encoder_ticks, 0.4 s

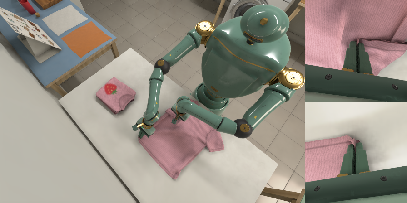R joints 86 14 -86 52 -142 69 27, 738 -135 20, 50 0 -86, 0 -100 0, 3. L joints 86 3 -89 82 -139 105 43, 481 -49 18, 1 -1 -100, -4 -100 1, 3. Torso joints 251. Base. Camera 807 65 948, -28 -31 -91, -70 71 -2
3031,2205,1073,2635,430,2831,2353,3,3029,2083,1031,2975,471,3242,2539,3,251,0,0,2048

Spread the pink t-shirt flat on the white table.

3039,2202,1072,2638,429,2840,2354,1,3037,2091,1034,2991,474,3251,2548,0,251,0,0,2048
